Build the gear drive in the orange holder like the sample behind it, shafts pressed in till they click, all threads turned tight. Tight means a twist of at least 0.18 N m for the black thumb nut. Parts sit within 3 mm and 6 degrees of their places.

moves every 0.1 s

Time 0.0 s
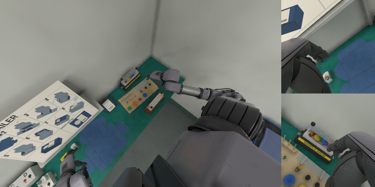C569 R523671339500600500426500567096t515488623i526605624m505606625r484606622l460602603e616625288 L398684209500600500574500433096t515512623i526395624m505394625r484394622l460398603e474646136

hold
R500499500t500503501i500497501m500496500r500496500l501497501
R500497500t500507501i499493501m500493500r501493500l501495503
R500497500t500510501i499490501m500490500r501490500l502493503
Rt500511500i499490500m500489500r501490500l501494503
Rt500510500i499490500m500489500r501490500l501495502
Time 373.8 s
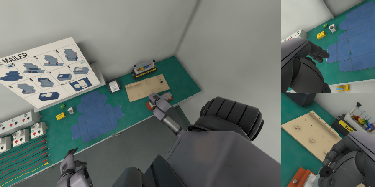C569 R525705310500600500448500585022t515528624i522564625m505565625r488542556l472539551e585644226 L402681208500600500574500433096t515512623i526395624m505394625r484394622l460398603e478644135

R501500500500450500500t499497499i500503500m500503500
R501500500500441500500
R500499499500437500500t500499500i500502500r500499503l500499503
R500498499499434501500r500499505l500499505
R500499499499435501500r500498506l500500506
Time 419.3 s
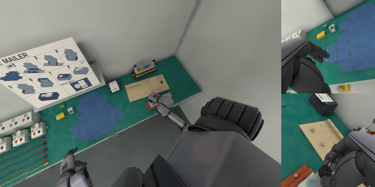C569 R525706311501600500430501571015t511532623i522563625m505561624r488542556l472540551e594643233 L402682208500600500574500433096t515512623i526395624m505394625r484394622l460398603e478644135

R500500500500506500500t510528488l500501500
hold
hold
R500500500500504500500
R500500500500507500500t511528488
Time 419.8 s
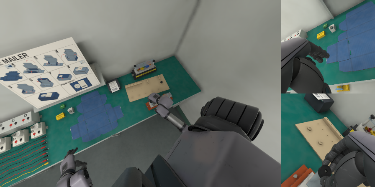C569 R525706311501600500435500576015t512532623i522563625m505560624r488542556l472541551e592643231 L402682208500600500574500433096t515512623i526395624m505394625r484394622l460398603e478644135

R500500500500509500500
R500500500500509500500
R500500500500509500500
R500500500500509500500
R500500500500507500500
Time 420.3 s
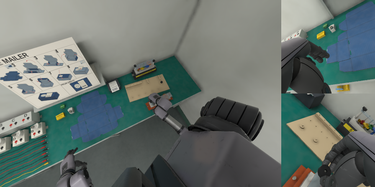C569 R525706311500600500446500584015t513532623i522563625m505560624r488542556l472541551e588643228 L402682208500600500574500433096t515512623i526395624m505394625r484394622l460398603e478644135

R500500500500505500500t511529488m500489495
R500500500501504500500
R499500500500504500500
R499500500500503499500
R499500500500503500500
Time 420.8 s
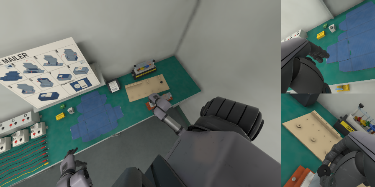C569 R525706311501600500451500587015t513531624i522563625m505559624r488542556l472541551e586644227 L402682208500600500574500433096t515512623i526395624m505394625r484394622l460398603e478644135

R499500500500504500500t512529488
R499500500500504500500
R499500500500504500500
R499500499500503500500i498483493m500492496
R498500499500503500500
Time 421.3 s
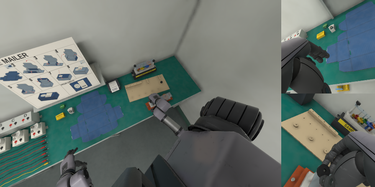C569 R526706311501600500455500589014t514532624i522564625m505557623r488542556l472541551e585644226 L402682208500600500574500433096t515512623i526395624m505394625r484394622l460398603e478644135

R498500500500504500500
hold
Ri498482493m500494497
R499500500500500500500
hold
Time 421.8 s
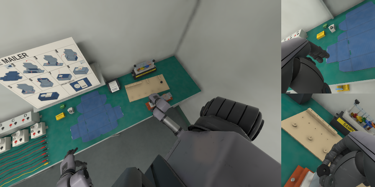C569 R526706311501600500457500590014t514532624i522564625m505557623r488542556l472541551e584644226 L402682208500600500574500433096t515512623i526395624m505394625r484394622l460398603e478644135

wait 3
Rt507517495i499490497m500497499
Rt501502500i500499500m500499500
Rt500499500i500501500m500501500
hold
Rt501500500i500501500m500501500
Rt501500500i500501500m500501500
Rt501496500i500504500m500505500
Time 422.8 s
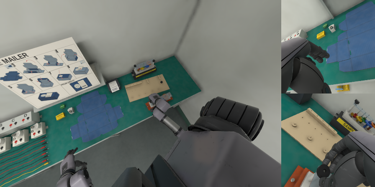C569 R526706311501600500457500590019t513529624i522566625m505558623r488542556l472541551e584644226 L402682208500600500574500433096t515512623i526395624m505394625r484394622l460398603e478644135

Rt502494500i501507500m500511501r500498504l500498504
Rt502494500i500505500m500513501r500497506l501497505
Rt501497500i500502500m500508501r500497507l501498506
Ri500499500m500502501r500499506l500499504
Rt500501500i500498500m500499501l500500503
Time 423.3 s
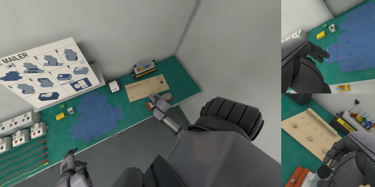C569 R526706311501600500457500590034t515523624i523572625m505571624r489539562l473538557e584644225 L402682208500600500574500433096t515512623i526395624m505394625r484394622l460398603e478644135

Rr500501503l500500502
hold
hold
R500492500
R501484502t500499500i500502500m500501500
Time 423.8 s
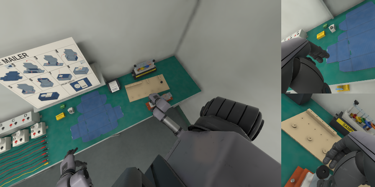C569 R526704311501600500457500590031t515524624i523570625m505570625r489540566l473538559e584644225 L402682208500600500574500433096t515512623i526395624m505394625r484394622l460398603e478644135

R505483510500504500500
R511487521500509500500
R517496532500514500500t500499500
R520504538500517500500
R521508541500519500500
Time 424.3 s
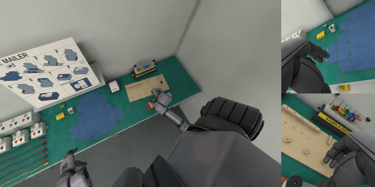C569 R533701324500600500477500597034t515522624i523572625m505571625r489540566l473538559e591645237 L402682208500600500574500433096t515512623i526395624m505394625r484394622l460398603e478644135

R521508541500520500500
R521508540500519500500
R521508540501519500500
R521508540501519500500
R521508540500519500500
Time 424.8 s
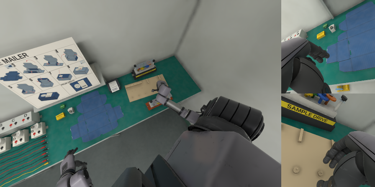C569 R543706345499600500511500599034t515522624i523572625m505571625r489540566l473538559e596646258 L402682208500600500574500433096t515512623i526395624m505394625r484394622l460398603e478644135

R521508541500519499500
R520508539500518499500
R516507532500518500500
R514508526500517500500
R515515528501511500500
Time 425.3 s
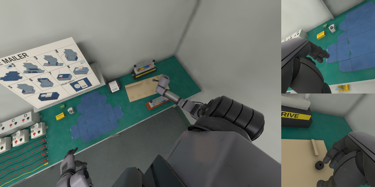C569 R552710362499600499541501591034t515522624i523572625m505571625r489540566l473538559e592645274 L402682208500600500574500433096t515512623i526395624m505394625r484394622l460398603e478644135

R517521532501505499500
R515521528
R509516519
R504510508500499500500
hold
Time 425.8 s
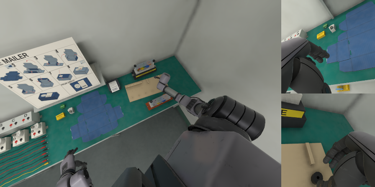C569 R558718373500600500543500590034t515522624i523572625m505571625r489540566l473538559e587645283 L402682208500600500574500433096t515512623i526395624m505394625r484394622l460398603e478644135

hold
hold
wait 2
R499505500
R499511499
R499516499
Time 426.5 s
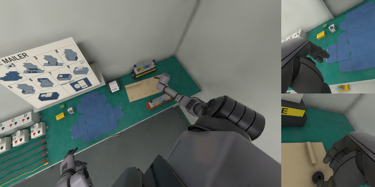C569 R558720373500600500543500590034t515522624i523572625m505571625r489540566l473538559e586646282 L402682208500600500574500433096t515512623i526395624m505394625r484394622l460398603e478644135

R500518499t500501500i500498500m500498500
R500517500t500504500i500495500m500495500
R499513500m500495500
R500507500t500504500i500495500m500495500
Rt500504500i500495500m500495500
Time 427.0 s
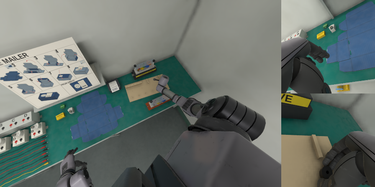C569 R558727372500600500543500590025t515526624i522567625m505566625r489540566l473538559e581647283 L402682208500600500574500433096t515512623i526395624m505394625r484394622l460398603e478644135

Ri500495500m500495500
R500500500t500504500i500495500m500495500
Rt500499500i500495500m500500499
Rt500503500i500499500m500498499
Rt501510498i500497499m500495498r500500498l500500499
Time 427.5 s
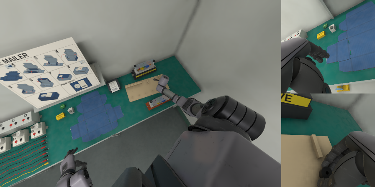C569 R558727372500600500543500590021t515526625i522561626m505563625r489540566l473538559e581647283 L402682208500600500574500433096t515512623i526395624m505394625r484394622l460398603e478644135

Rt501517495i500494497m500492497r500500497l500500497
R500499500t501513496i500495498m500494498
R500491500t501513496i499494498m500492497r500500497
R501482499500499500500t501512497r500500497l500500498
R504473490500496500500l500500498
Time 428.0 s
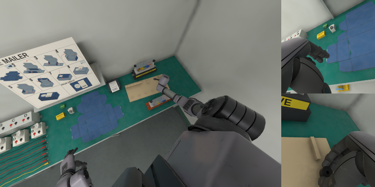C569 R558724372500600500542500591018t515529624i522561625m505562625r489540562l473538556e584646282 L402681208500600500574500433096t515512623i526395624m505394625r484394622l460398603e478644135

R507468479500492500500r500500497l500500498
R511466466500487500500t501514496l500501498
R513466458500483500500t501516496i499493498m500492497r500501497l500501498
R514468455500481500500t502517495i499492498m500491497l500501498
R513469456499481501500t502518495r500501498l500501498
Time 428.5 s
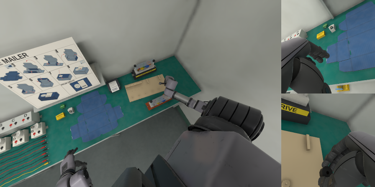C569 R563707356501600501520499598017t515529624i522561625m505562626r488541558l473539553e611636272 L402682208500600500574500433096t515512623i526395624m505394625r484394622l460398603e478644135

R512472459499481501500m500490496r500501498
R512476460499481500500l500501499
R512483457499488500500
R513488455499495501500
R512494460
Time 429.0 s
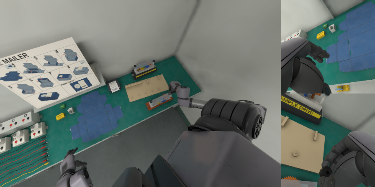C569 R569696334500600500496500600017t515529624i522561625m505562626r488542556l472540551e633613268 L402682208500600500574500433096t515512623i526395624m505394625r484394622l460398603e478644135

R508499473
R503501486
hold
hold
hold
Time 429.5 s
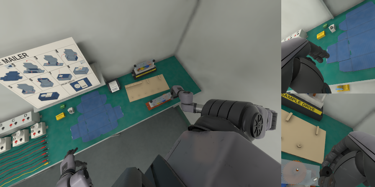C569 R571695326499600500496500600017t515529624i522561625m505562626r488542556l472540551e635610263 L402682208500600500574500433096t515512623i526395624m505394625r484394622l460398603e478644135

hold
hold
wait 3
R500506500500499499500
R500513501
R500517500501500499500
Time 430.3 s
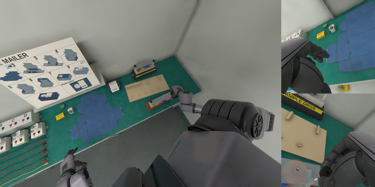C569 R571697327500600500495500600017t515529624i522561625m505562626r488542556l472540551e633613261 L402682208500600500574500433096t515512623i526395624m505394625r484394622l460398603e478644135

R500515500
R501510500
hold
hold
hold
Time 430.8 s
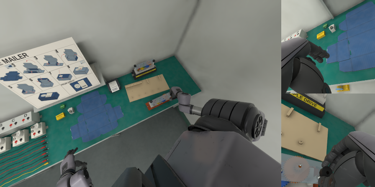C569 R572702327501600501496499600017t515529624i522561625m505562626r488542556l472540551e630618257 L402682208500600500574500433096t515512623i526395624m505394625r484394622l460398603e478644135

hold
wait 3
R500502499499500500500
hold
R500502500
R500502500
